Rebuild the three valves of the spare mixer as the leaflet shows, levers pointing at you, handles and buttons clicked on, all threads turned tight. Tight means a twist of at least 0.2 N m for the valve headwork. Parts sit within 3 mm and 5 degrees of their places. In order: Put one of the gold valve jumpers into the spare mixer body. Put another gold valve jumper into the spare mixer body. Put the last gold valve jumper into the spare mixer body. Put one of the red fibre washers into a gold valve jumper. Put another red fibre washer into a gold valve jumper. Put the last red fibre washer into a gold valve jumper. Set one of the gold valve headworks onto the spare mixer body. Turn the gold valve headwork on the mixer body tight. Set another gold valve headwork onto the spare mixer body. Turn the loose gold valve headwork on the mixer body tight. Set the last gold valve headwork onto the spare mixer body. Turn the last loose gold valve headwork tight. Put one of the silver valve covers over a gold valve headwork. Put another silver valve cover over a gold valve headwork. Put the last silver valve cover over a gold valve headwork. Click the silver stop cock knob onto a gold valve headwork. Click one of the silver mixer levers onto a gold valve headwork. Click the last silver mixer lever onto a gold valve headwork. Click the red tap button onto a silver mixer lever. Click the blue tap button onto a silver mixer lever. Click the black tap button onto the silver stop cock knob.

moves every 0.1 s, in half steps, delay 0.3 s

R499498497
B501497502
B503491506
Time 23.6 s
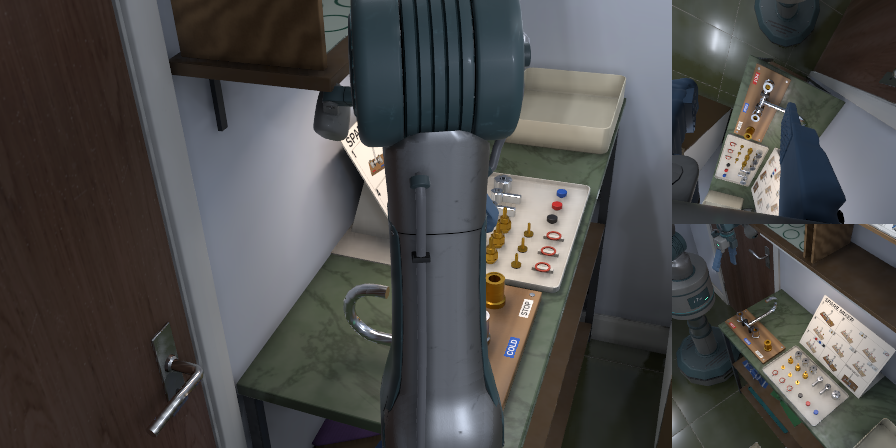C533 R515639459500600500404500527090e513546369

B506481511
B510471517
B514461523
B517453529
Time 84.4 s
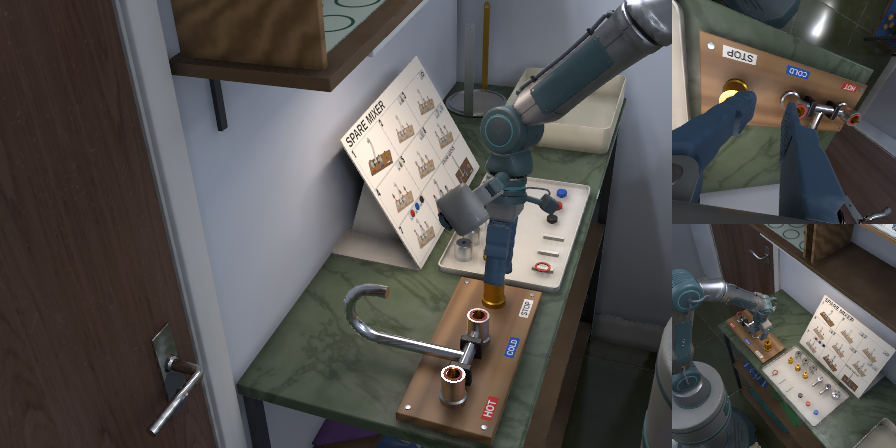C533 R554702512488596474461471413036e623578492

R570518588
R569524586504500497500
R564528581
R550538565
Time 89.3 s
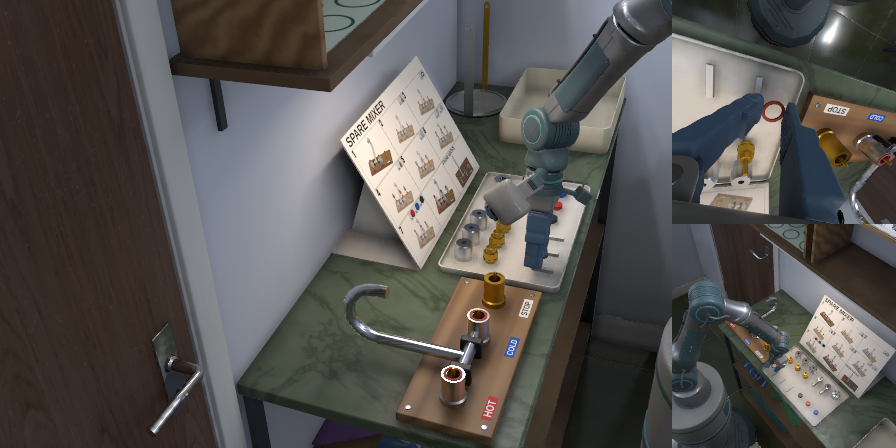C533 R575718542490597477460475412027e621584512

R421450443
R433464451
R454486466
R474504480
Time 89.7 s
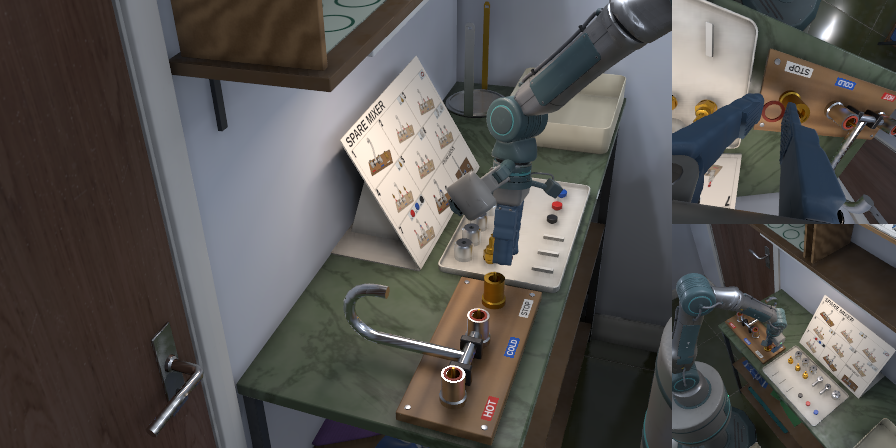C533 R558706529490597477460475412027e620581502

hold
R499502497
hold
hold
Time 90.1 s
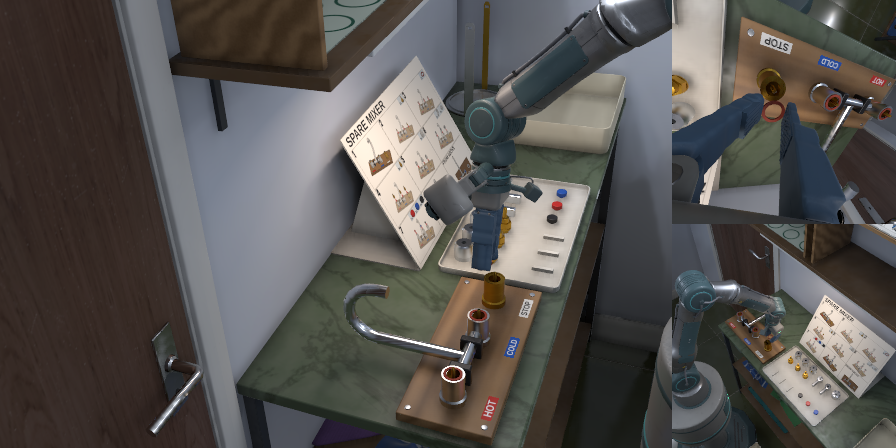C533 R549705523490597477460475412027e617581499

hold
hold
hold
R504498502
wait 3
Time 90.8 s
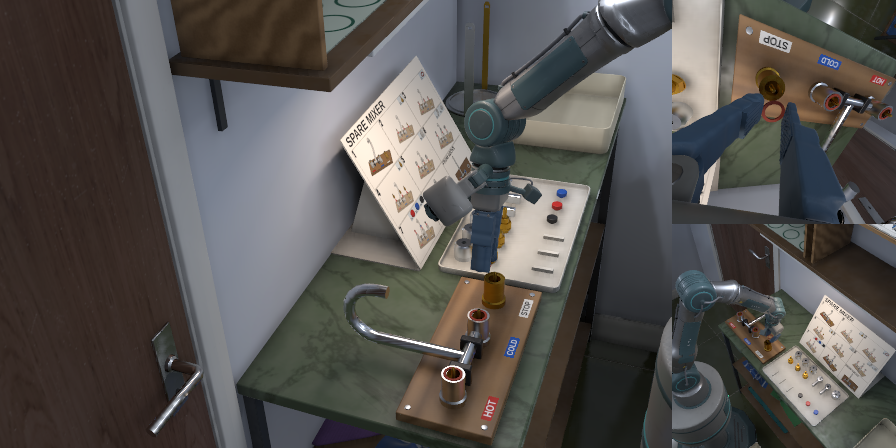C533 R549705523490597476460474412027e617581499

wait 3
R510498498497500501500
R516500495
R522500491495500502500
R521502488495500502500
R518502491495500502500
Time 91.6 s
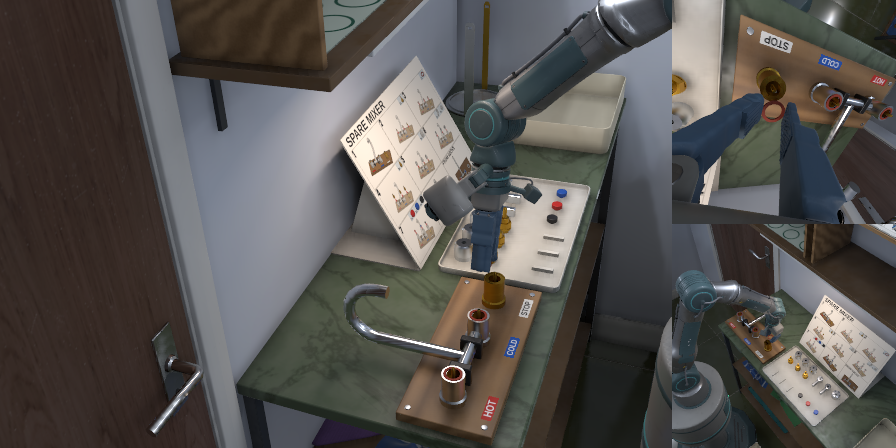C533 R549705524489596476460474412027e617581500

R514504494
R508506497
R504508497
R501510498
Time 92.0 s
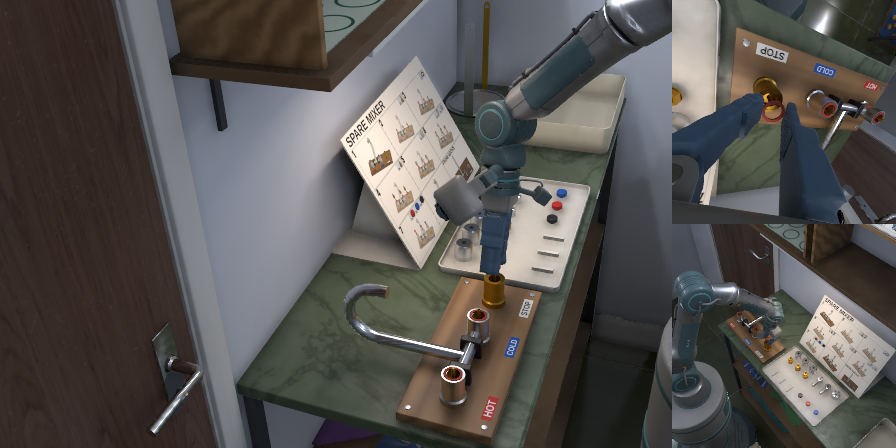C533 R553705522488595473461470413027e619581500

R503512499
R503512499
R503508499
R503504499
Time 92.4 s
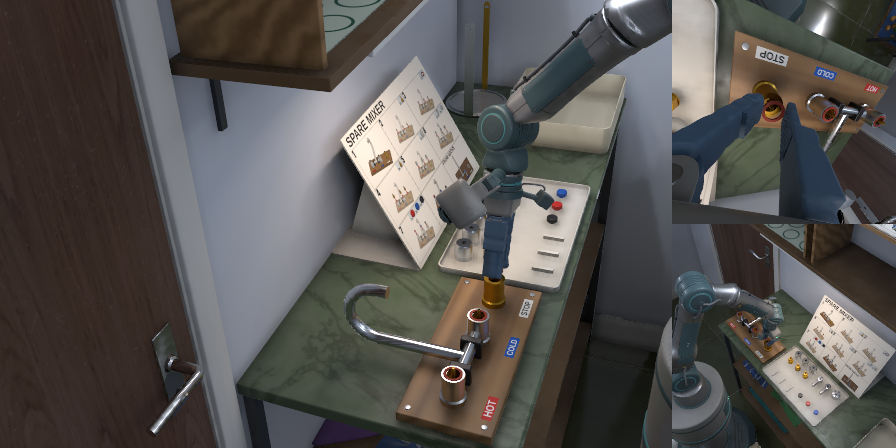C533 R553707521488595472461470413027e618581500

hold
hold
R502498501499500502510
R502498501499500502509
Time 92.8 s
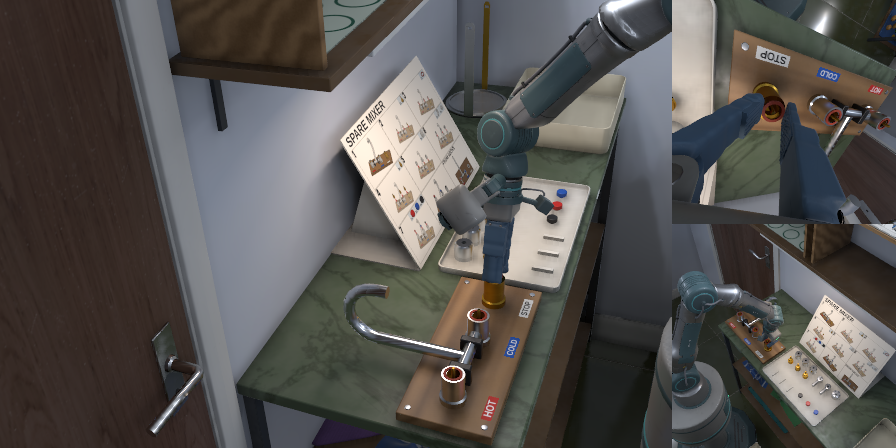C533 R553710521488595472461470413027e617582501

hold
hold
hold
hold
R503498499
